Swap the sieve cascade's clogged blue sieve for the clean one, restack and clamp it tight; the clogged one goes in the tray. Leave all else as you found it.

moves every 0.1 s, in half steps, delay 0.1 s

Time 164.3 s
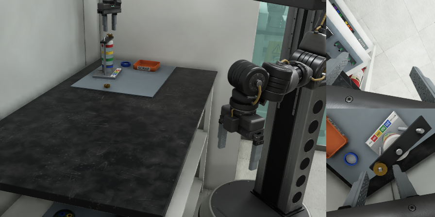C523 R439589687500600499435500424043e496499690 L554620451500600500552500414110e609574503

hold
hold
R500512500500510500500
R500524500500520500500
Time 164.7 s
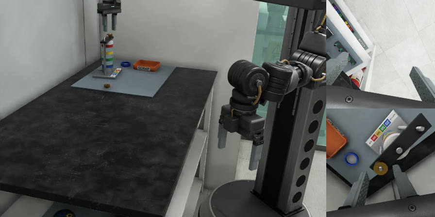C523 R439590688500600500432500427043e496500690 L554620451500600500552500414110e609574503

R500530500502524500500
R500528498500522500500
R500518498500514500500
hold
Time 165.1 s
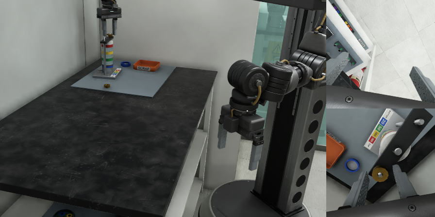C523 R439595687500600500422500437043e496503688 L554620451500600500552500414110e609574503

hold
hold
hold
R500500500500500500492
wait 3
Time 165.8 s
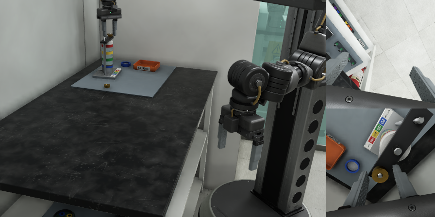C523 R439595687500600500422500438043e496503688 L554620451500600500552500414110e609574503

R500498500500500500492
hold
R500498500500498500492
hold
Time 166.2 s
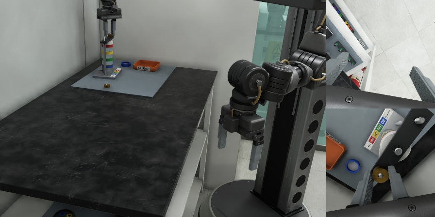C523 R439595687500600500422500438028e496503688 L554620451500600500552500414110e609574503

R500498500500496502492
R500498500500476502500
R500498500500450500500
R500498500500422500500
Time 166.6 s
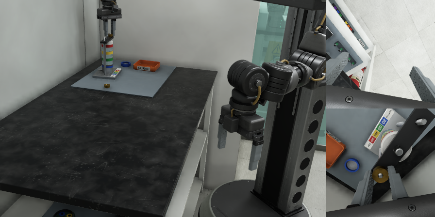C523 R439595687500600500430500429027e496503688 L554620451500600500552500414110e609574503

R500498500500402500500
R500498500500392500500
R500498500500390500500e498480500
R500498500500390500500
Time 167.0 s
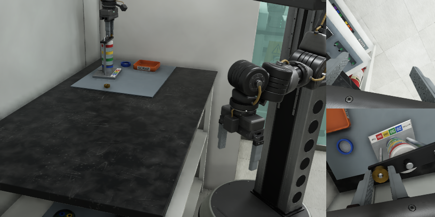C523 R439595687500600500493500400027e495501688 L554620451500600500552500414110e609574503

R500498500500390500500
R500498500500390500500
R500498500500390500500
R500498500500390500500
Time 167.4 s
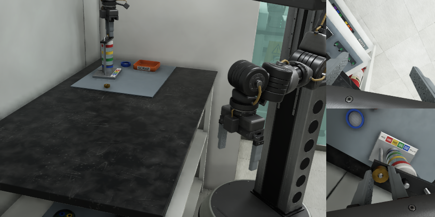C523 R439595687500600500567500426027e495498688 L554620451500600500552500414110e609574503

R500498500500390500500
R500498500500390500500e500498500
R500498500500390500500
R500498500500390500500e498502500
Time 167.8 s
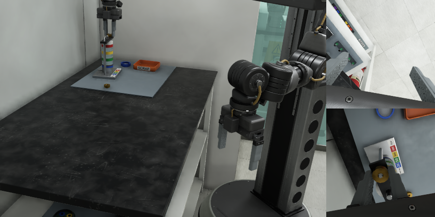C523 R439595687500600500599500486027e495497688 L554620451500600500552500414110e609574503

R500498500500390500500
R500498500500390500500e498502500
R500498500500390500500
R500498500500390500500e500502500
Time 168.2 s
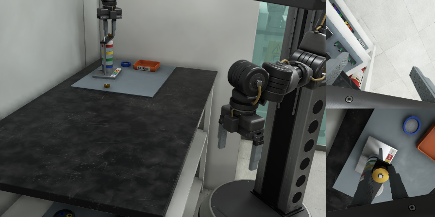C523 R439595687500600500573500569027e495497688 L554620451500600500552500414110e609574503

R500498500500390500500
R500498500500390500500e500504500
R500498500500390500500
R500498500500390500500e502504500
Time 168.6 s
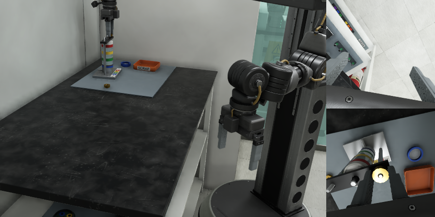C523 R439595687500600500511500599027e495497688 L554620451500600500552500414110e609574503

R500498500500390500500
R500498500500390500500
R500498500500390500500e502502500
R500498500500392500500
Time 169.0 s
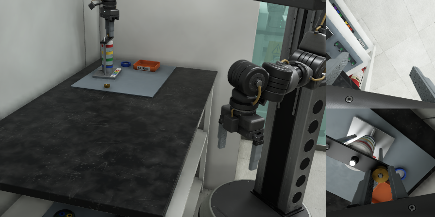C523 R439595687500600500429500570027e495497688 L554620451500600500552500414110e609574503

R500498500500390502500
R500498500500396502500e498494502
R500498500500408500500
R500498500500444500500
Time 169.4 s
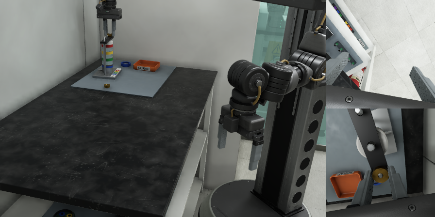C523 R439595688500600500400500502027e495496687 L554620451500600500552500414110e609573503

R500498500500478502500
hold
hold
hold
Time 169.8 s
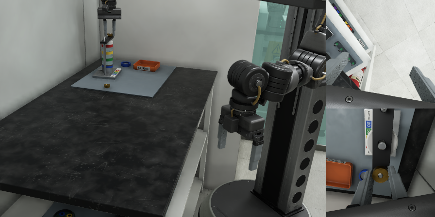C523 R439595688500600500401500485027e495496688 L554620451500600500552500414110e610573503

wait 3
R500496500
hold
hold
R500496500500500500510
hold
hold
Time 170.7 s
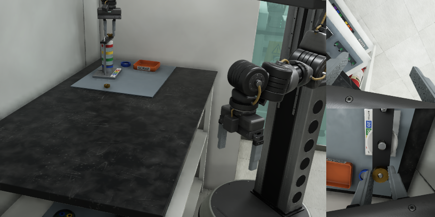C523 R439595688500600500401500485028e494496687 L554620451500600500552500414110e610573503

hold
R500500500500514500500
R500500500500536500500
R502500500500564500500
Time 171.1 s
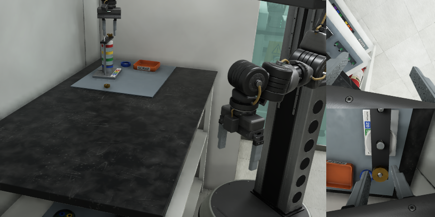C523 R439594687500600500400500492037e495496688 L554620451500600500552500414110e610573503

R502500500500590500500
R500500500500606500500
R500500500500610500500
R500500500500608500500
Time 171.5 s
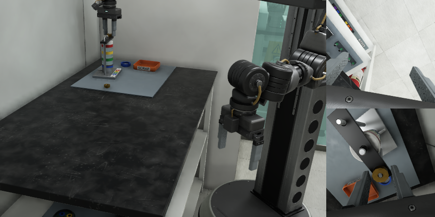C523 R439595687500600500422500563037e495499688 L554620451500600500552500414110e610573503

R500500500500608500500
R502500500500610500500
R502500502500610500500
R500498502500610500500
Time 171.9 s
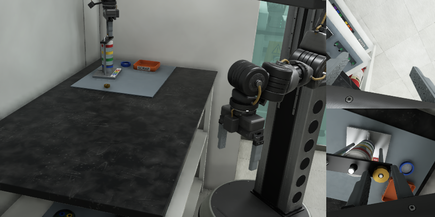C523 R439595687500600500490500600037e496502689 L554620451500600500552500414110e610573503

R500500500500610500500
R500500498500610500500
R500500500500610500500
R500500500500610500500
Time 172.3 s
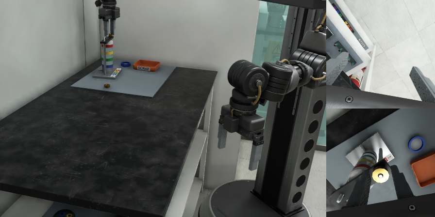C523 R439595687500600500557500582037e496504689 L554620451500600500552500414110e610573503

R502500500500610500500
R500498500500610500500
R500498500500610500500
R500500498500610500500e500504500
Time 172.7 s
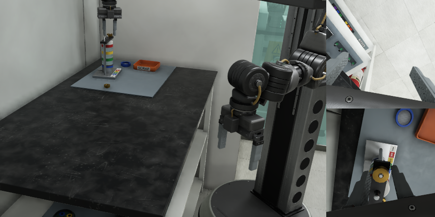C523 R439594688500600500599500517037e496506689 L554620451500600500552500414110e610573503

R502500498500610500500
R502500500500610500500e496500501
R500500502498610500500
R500498500498610500500e498496500
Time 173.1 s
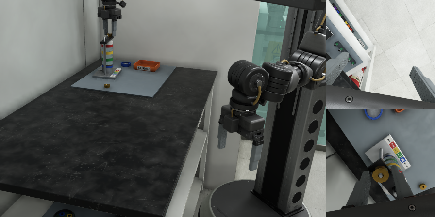C523 R439595687500600500581500441037e497507689 L554620451500600500552500414110e609574503

R502500500500610500500
R500498498500610500500e498498498
R502500500500610500500
R500498500500610500500e498498498
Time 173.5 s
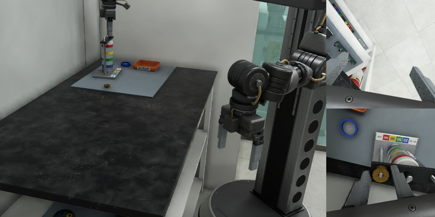C523 R439594687500600500504500400037e497507689 L554620451500600500552500414110e609574503

R500500502500610500500
R500500500498606500500
R502502500498600500500
R500500498500574500500
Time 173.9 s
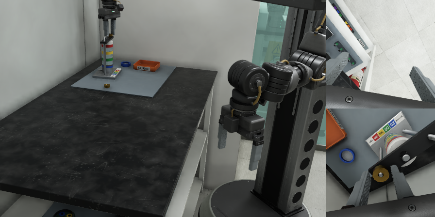C523 R439595688500600500440500420037e496508688 L554620451500600500552500414110e609574503

R500498500500536500500
R500498500500510500500
hold
hold
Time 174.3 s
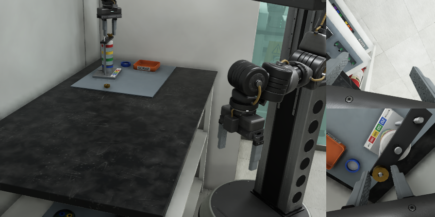C523 R439595688500600500422500438037e497509688 L554620451500600500552500414110e609574503

hold
R500500500500500500492
hold
hold
R502500498500500500492
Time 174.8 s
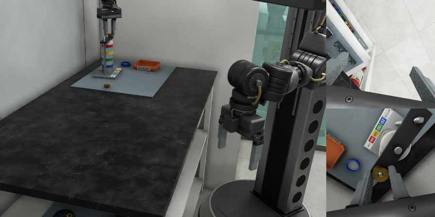C523 R439595688500600500422500438029e496509688 L554620451500600500552500414110e609574503

hold
hold
R502500500500496500500
R502500500500474500492
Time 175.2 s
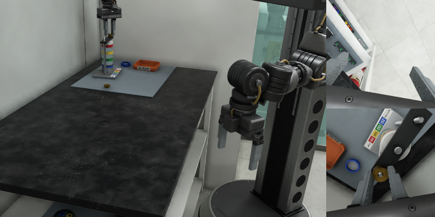C523 R439595688500600500422500437026e497509688 L554620451500600500552500414110e609574503

R502500500500450500500e498488502
R502500500500422500500
R502500500500400500500
R502500500500390500500
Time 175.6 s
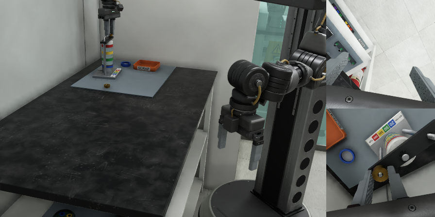C523 R439595688500600500455500411026e496507688 L554620451500600500552500414110e609574503

R502500500500388500500
R502500500500390500500
R502500500500388500500
R502500500500390500500
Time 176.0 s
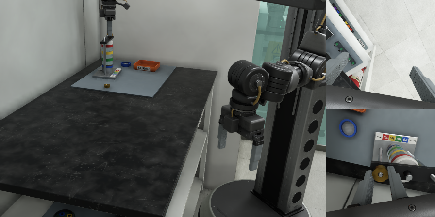C523 R439595687500600500532500405026e496505689 L554620451500600500552500414110e609574503

R502500502500390500500
R500500502500390500500
R500500502500390500500e500482500
R500500502500390500500
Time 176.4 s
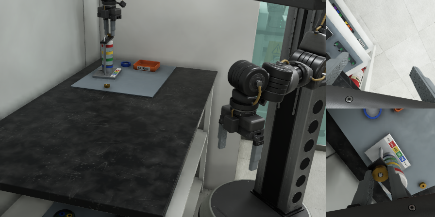C523 R439594687500600500594500467026e496502689 L554620451500600500552500414110e609574503

R500500502502390500500
R500500502502390500500
R500500502500392500500
R498500502500390500500
